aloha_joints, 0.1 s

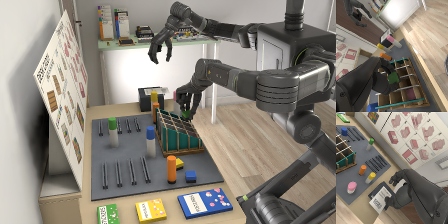R joints 76 71 -48 117 79 -83 28, 453 -304 240, -1 0 -100, 96 26 0, 40, tips 15 19 124, 24 74 126, 6 74 125, -10 40 66, -22 39 60. L joints 102 40 -99 119 82 -47 2, 415 30 134, 17 4 -98, -21 98 0, 27, tips 14 -26 124, 23 -68 125, 6 -69 125, -10 -42 56, -22 -42 51. Torso joints 254. Base. Camera 693 1106 676, -17 -88 -44, -98 19 -2
[1.781, 0.699, -1.736, 2.079, 1.423, -0.813, 0.040, 0.29, 0.014, -0.026, 0.124, 0.023, -0.068, 0.125, 0.006, -0.069, 0.125, -0.010, -0.042, 0.056, -0.022, -0.042, 0.051, 1.333, 1.234, -0.836, 2.049, 1.373, -1.442, 0.487, 0.42, 0.015, 0.019, 0.124, 0.024, 0.074, 0.126, 0.006, 0.074, 0.125, -0.010, 0.040, 0.066, -0.022, 0.039, 0.060, 0.254, 0.000, 0.000, 0.000]

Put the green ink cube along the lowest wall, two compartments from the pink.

[1.752, 0.627, -1.715, 2.015, 1.526, -0.795, -0.144, 0.13, 0.017, -0.049, 0.117, 0.022, -0.056, 0.122, 0.005, -0.059, 0.121, -0.010, -0.042, 0.057, -0.021, -0.041, 0.051, 1.333, 1.234, -0.836, 2.049, 1.374, -1.442, 0.487, 0.43, 0.015, 0.019, 0.125, 0.024, 0.074, 0.125, 0.006, 0.074, 0.125, -0.010, 0.040, 0.065, -0.021, 0.039, 0.060, 0.254, 0.000, 0.000, 0.000]
